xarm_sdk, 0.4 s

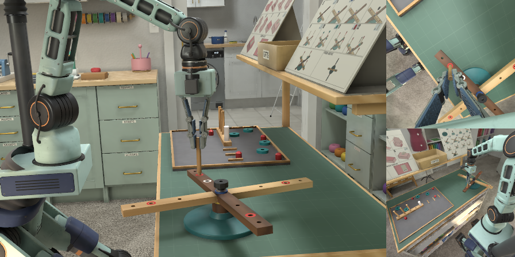R 429 -173 906, 1 -2 -100, 96 -29 1, 10. Base. Camera 336 -1324 1204, 7 97 -22, 100 -8 -4
arm.set_servo_cartesian([428.7, -173.3, 905.7, 179.2, 1.2, 73.0])
arm.set_gripper_position(64)
base.move(0.0, 0.0, 0.0)

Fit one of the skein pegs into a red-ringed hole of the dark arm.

arm.set_servo_cartesian([427.3, -168.3, 892.2, 178.2, 3.5, 73.0])
arm.set_gripper_position(1)
base.move(0.0, -0.1, 0.0)
